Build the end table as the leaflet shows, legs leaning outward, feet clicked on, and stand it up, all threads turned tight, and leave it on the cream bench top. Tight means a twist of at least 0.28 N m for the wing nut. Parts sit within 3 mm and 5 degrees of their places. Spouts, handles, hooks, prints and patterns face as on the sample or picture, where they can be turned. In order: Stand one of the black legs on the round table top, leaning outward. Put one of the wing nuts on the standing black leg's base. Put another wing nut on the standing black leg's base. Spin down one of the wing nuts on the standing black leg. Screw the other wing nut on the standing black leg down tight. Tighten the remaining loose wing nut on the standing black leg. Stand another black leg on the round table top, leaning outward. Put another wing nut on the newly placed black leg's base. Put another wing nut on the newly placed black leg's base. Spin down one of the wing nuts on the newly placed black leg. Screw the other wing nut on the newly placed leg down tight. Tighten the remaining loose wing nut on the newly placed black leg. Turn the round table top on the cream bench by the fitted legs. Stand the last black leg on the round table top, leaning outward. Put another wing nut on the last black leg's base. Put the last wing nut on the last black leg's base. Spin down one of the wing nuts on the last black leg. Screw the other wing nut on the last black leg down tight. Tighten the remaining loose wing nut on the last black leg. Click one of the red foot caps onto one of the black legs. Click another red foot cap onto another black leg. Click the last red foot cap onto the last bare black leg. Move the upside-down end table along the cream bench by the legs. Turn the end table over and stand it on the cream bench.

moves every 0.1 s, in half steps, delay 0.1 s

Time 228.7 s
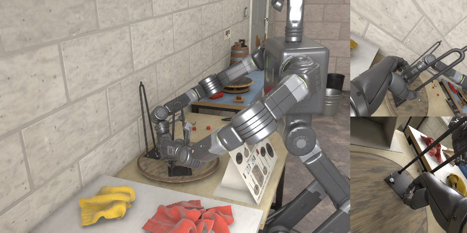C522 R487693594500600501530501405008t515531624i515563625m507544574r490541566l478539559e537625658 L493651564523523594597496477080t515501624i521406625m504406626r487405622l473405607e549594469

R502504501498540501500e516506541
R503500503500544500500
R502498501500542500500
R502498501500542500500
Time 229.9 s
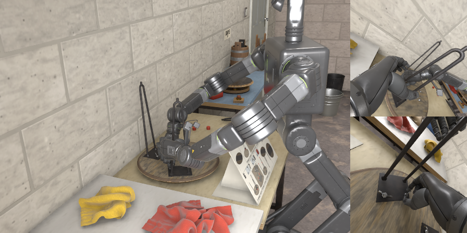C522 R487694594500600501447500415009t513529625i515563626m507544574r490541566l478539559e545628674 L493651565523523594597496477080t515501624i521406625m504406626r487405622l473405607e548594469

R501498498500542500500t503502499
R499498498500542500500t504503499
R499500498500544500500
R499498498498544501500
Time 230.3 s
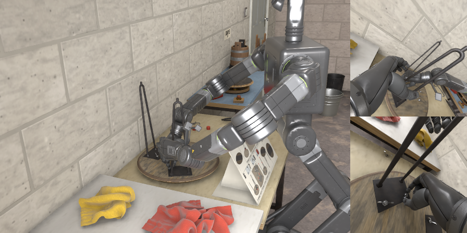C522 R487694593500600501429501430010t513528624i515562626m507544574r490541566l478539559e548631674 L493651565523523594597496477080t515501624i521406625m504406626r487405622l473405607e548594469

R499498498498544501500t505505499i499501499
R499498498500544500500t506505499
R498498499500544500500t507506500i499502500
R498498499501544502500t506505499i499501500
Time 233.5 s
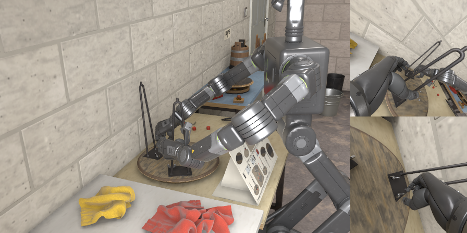C522 R478687634498591542400500495008t515531624i516563625m506544574r490540566l478539560e550631679 L493651565523523594597496477080t515501624i521406625m504406626r487405622l473405607e548594469

R502516506502502499500
hold
hold
hold
R502506501500498500500
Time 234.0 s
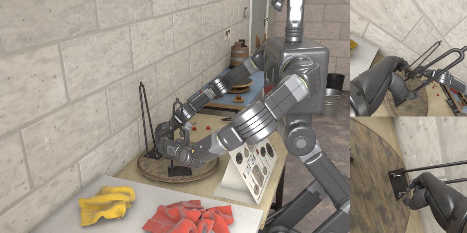C522 R478689634498591542400500495008t515531624i516563625m506544574r490540566l478539560e550632678 L493651565523523594597496477080t515501624i521406625m504406626r487405622l473405607e549594469

R504516501
R504522501500498500500
R502522501498500501500
R501514502492510500500
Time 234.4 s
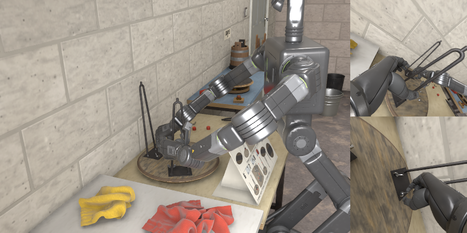C522 R478693634498591542400500494008t515531624i516563625m506544574r490540566l478539560e551633678 L493651565523523594597496477080t515501624i521406625m504406626r487405622l473405607e548594469

R499508504484520500500
R499502504478528502500
R501500504476530502500
R501498504478530502500
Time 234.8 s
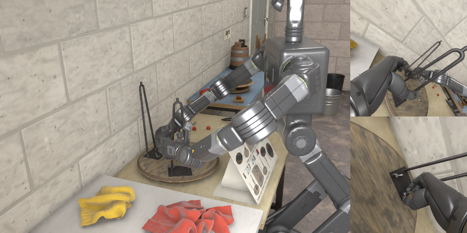C522 R478694634503596528401500512009t515530624i516564625m506544574r490540566l478539560e553635677 L493651565523523594597496477080t515501624i521406625m504406626r487405622l473405607e548594469

R499498504478530504500t500504499i500497499
R497498503478530504500t501509498i501491498m500500497r500500497l501500498
R497498503477528506500t503516496i502486496
R497496503477528508500t504519494i502484494m500500497r500500497l501500497e509506502
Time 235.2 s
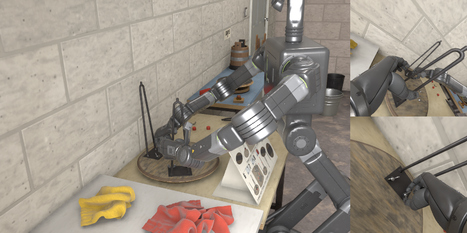C522 R477694634505599515404500528006t511532624i516560624m506544572r490540564l479539558e555637677 L493651565523523594597496477080t515501624i521406625m504406626r487405622l473405607e548594469

R499496502479530508500t505516495i501487495m500500497r500500497
R499496502479530508500t506509497i500492497m500500497r500500497l501500498
R502496501480530510500t506501501i500496499m500500497r500500497l500500498
R502496501480530512500t507499501i500499500m500500497r500500497l500500498
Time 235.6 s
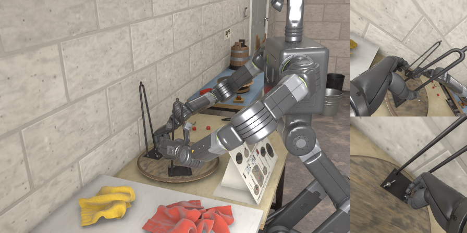C522 R476694635500600499412500548000t507539621i516558624m506544568r490540560l479539555e557639677 L493651565523523594597496477080t515501624i521406625m504406626r487405622l473405607e548594469

R505496503481530514500t508497501i500501500m500500497l500500498
R505498503484530511500t509496502i499502501r499501499l500501499
R507498502488530509500t509495503i499503501m500500501r499502500l500501500
R507498502493530506500t510494503i499504501m500500502r500501502l500501501
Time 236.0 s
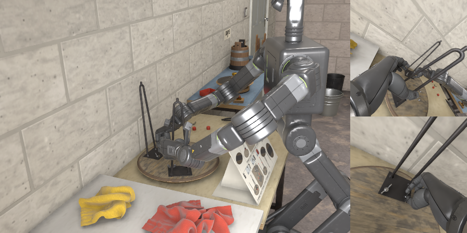C522 R476694635492599490423500564000t506539622i517558624m506544566r490541559l478540554e560641676 L493651565523523594597496477080t515501624i521406625m504406626r487405622l473405607e549594469

R507498502497532503500m500500503r500500503l500500502
R507498502500532500500i498504501m500500503l501499502e491506475
R507500502500530500500t509493503m500500503r500500502l501499502
R507500502502528499500i498504501r500500502l500499502
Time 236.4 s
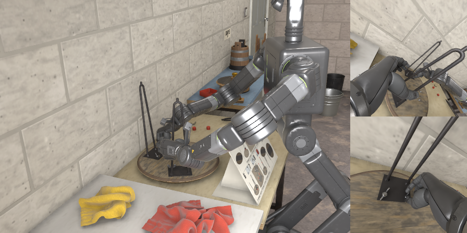C522 R476694635489599491436500577000t506538622i517560625m506544570r490541562l479539556e559643672 L493651565523523594597496477080t515501624i521406625m504406626r487405622l473405607e549594469

R508500500500524500500m500500502r500500502
R508500498500516500500t509494502i499501500l500500501
Rr500500501
R505500495t507497501i500496499m500500501l501500501
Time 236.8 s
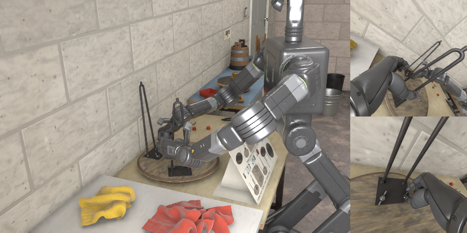C522 R477694636488599492444500583003t510537623i515565626m506544572r490541564l478539558e559644670 L493651565523523594597496477080t515501624i521406625m504406626r487405622l473405607e548594469

Rr500500501
hold
R500500492499506498500
R500500492499516498500
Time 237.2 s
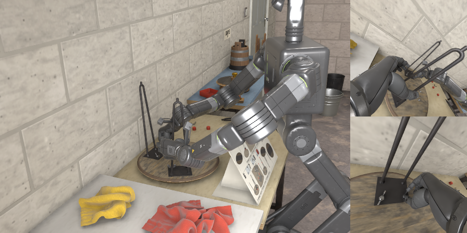C522 R477694637488599492445500583002t510537622i515564626m506544572r490541564l479539558e559644670 L493651565523523594597496477080t515501624i521406625m504406626r487405622l473405607e548594469

R502498491500526500500
R502498491500530500500t505497502
R500498492500530500500
R498498492500526500500t505493502i499500500
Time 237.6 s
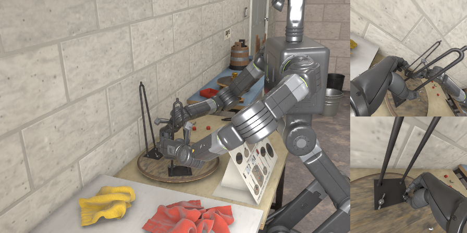C522 R478694636487599495463500593000t509539622i516561625m506544572r490541564l479539558e557645664 L494651565523523594597496477080t515501624i521406625m504406626r487405622l473405607e548594469

R498500492501518502500
Rt507491502i500502500m500500502r500500502l500500501
Rt509490503
R496498493500500500500t510488503i500501500
